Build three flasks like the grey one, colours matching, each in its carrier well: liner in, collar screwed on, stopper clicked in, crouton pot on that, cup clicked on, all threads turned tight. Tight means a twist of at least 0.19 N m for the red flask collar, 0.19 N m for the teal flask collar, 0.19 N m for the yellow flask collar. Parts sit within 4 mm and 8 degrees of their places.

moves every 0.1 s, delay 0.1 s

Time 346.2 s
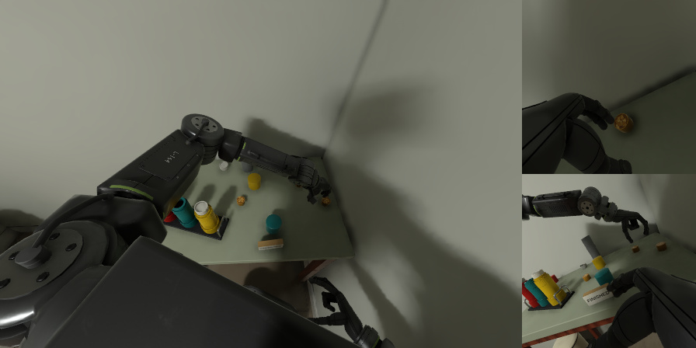C552 R534643257409534521522500597077t513494605i520584605m505584605r492534555l482532550e546604159 L554645337500600499408500460050t513492605i520430605m506429605r492466555l482467550e464570330 E523552

L523511508501472500500
L523511508501472500500
L522512508500472500500
L522513508500473500500e537515480
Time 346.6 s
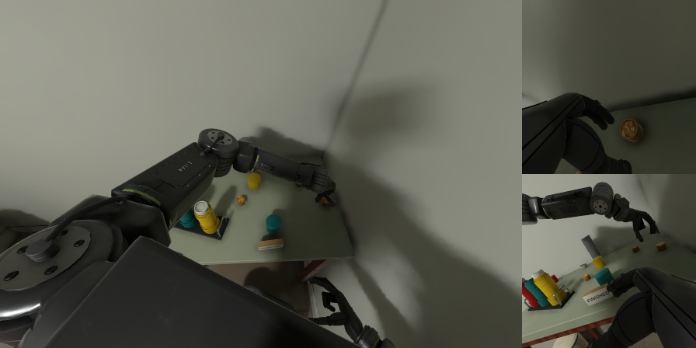C552 R534643257409534521522500597077t513494605i520584605m505584605r492534555l482532550e546604159 L562648340500600500423500436050t513492605i520430605m506429605r492466555l482467550e473577326 E523552

L520513508500475500500
L515516506501480500500
L510517503501486500500
L505514501
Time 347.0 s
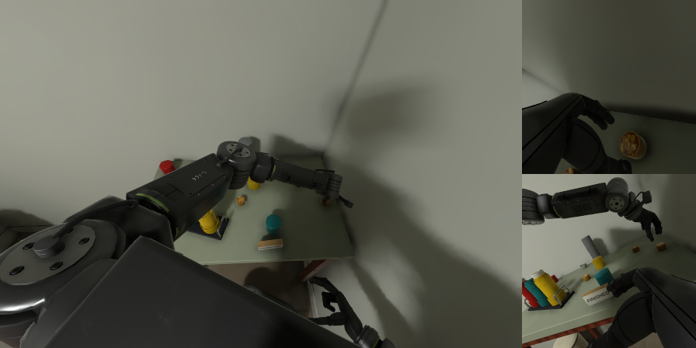C552 R534643257408534521522500597077t513494605i520584605m505584605r492534555l482532550e546604159 L568653343500600499443500418050t513492605i520430605m506429605r492466555l482467550e484581320 E523552

hold
hold
hold
hold
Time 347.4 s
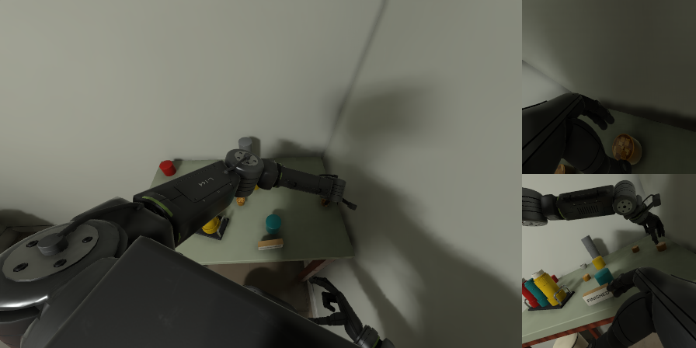C552 R534643257408534521522500597077t513494605i520584605m505584605r492534555l482532550e546604159 L570656343500600500448500414050t513492605i520430605m506429605r492466555l482467550e487584317 E523552

L498508500
L497515500t500497500i500503500m500503500
L497521500t500495500i500505500m500505500
L498522500i500505500e502517487
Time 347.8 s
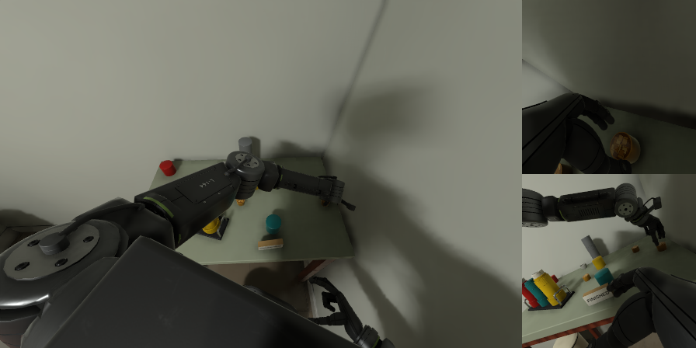C552 R534643257408534521522500597077t513494605i520584605m505584605r492534555l482532550e546604159 L569659343500600500448500414047t513491605i520431605m506431605r492466555l482467550e487585316 E523552

L498516500t500496500i500505500m500505500e502516489
Lt500496500i500505500m500505500e500513492
Lt500496500i500505500m500505500
Lt500496500i500505500m500505500
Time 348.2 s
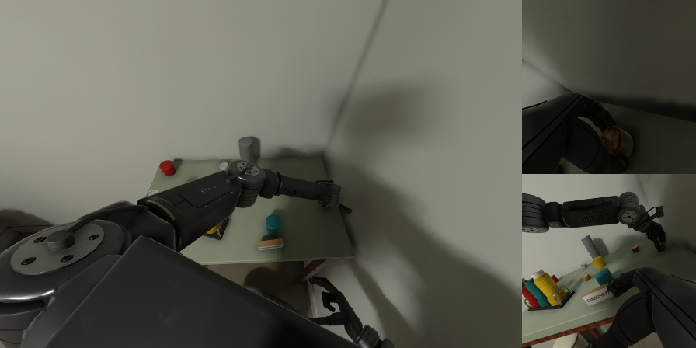C552 R534643257408534521522500597077t513494605i520584605m505584605r492534555l482532550e546604159 L569664343500600500448500414036t513485605i520438605m505437605r492466555l482467550e488589313 E523552

Lt500496500i500505500m500505500
Lt499500500i500501500m500505500
L499500499t500495499i500502499m500501499
Lt501490498i500503499m500502499r500500498l500500498
Lt501486497i499505499m500504498l501500498
Lr500500497
